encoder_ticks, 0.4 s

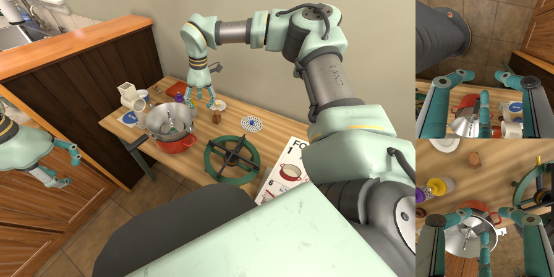R joints 107 33 -109 86 -105 98 38, 558 -203 217, 0 0 -100, -94 33 0, 56, tips 0 -36 147, 31 18 147, -31 18 147. L joints 88 52 -70 123 -131 135 96, 400 243 249, 0 0 -100, 28 96 0, 43, tips 0 30 146, 25 -15 146, -26 -15 147. Torso joints 416. Base. Head -24 52. Camera 96 -30 604, 56 -25 -79, -41 -91 0
3269,2427,807,3027,853,3166,2485,56,0,-36,147,31,18,147,-31,18,147,3054,2639,1255,3453,559,3588,3135,43,0,30,146,25,-15,146,-26,-15,147,416,0,0,2048,1775,2639

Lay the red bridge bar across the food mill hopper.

3300,2615,771,3108,814,3180,2539,56,0,-35,147,31,18,147,-31,17,147,3055,2639,1254,3453,558,3589,3135,43,0,30,146,26,-15,146,-26,-15,147,416,0,0,2048,1775,2639
